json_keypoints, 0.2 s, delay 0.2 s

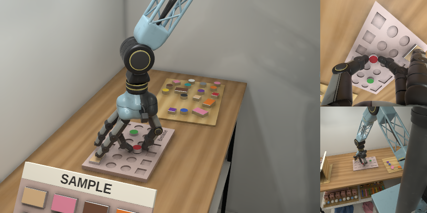R 723 124 39, -1 0 -100, 95 30 0, 24, tips 0 -25 176, 30 112 168, 0 22 178, -30 110 168. Camera 584 1146 694, 7 -89 -46, -100 -9 3
{"arm": {"points": [723.6, 124.3, 159.4, 702.1, 117.8, 39.5, 743.9, 131.0, 39.3], "thumb": [0.0, -25.1, 176.0], "index": [30.3, 111.8, 167.6], "middle": [0.0, 22.0, 177.9], "ring": [-30.3, 110.4, 167.5]}}

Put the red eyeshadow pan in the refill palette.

{"arm": {"points": [723.6, 124.3, 157.2, 700.7, 117.4, 37.3, 745.6, 131.6, 37.1], "thumb": [0.0, -27.3, 176.1], "index": [30.3, 111.6, 167.5], "middle": [0.0, 23.9, 178.3], "ring": [-30.3, 110.3, 167.6]}}
